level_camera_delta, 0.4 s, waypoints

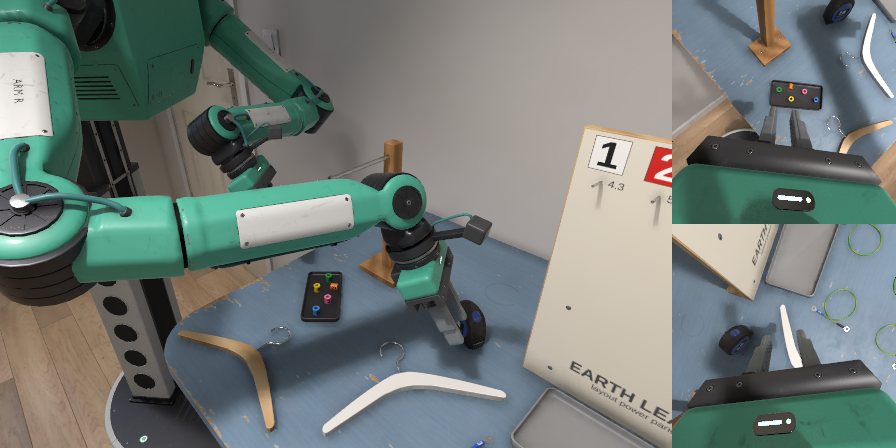R 153 422 443, 45 88 -14, -33 2 -94, 37. L -116 394 721, 54 84 -8, -12 -1 -99, 19. Camera 554, -2 50 87, 100 4 0

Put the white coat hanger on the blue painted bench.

done
